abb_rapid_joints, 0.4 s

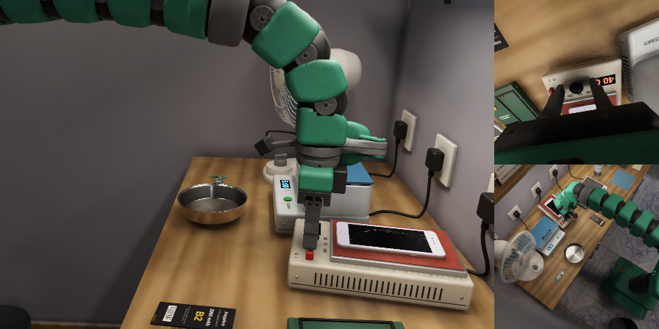R joints -13 27 7 5 -2 27 7, 769 26 69, 0 0 -100, 16 99 0, 47. Torso joints 383. Camera 673 -590 405, -1 94 -34, 100 2 3
MoveAbsJ [-12.7,27.3,7.4,4.6,-2.1,26.6,7.4], vmax, fine, tool0;
g_MoveTo 47.5;
Set_torso [383.2];

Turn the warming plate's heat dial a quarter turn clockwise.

MoveAbsJ [-12.6,27.4,7.4,4.4,-2.0,26.7,7.4], vmax, fine, tool0;
g_MoveTo 21.5;
